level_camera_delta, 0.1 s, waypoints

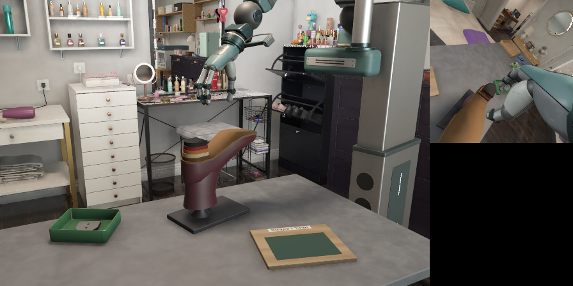R 9 153 992, -2 100 -1, -76 -2 -65, 62, tips 15 9 124, 21 85 125, 4 85 125. Base. Camera 473, 0 26 96, 100 1 0

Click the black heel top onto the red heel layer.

R525483522501499499501t500498500i500500500m501501501 B500500500
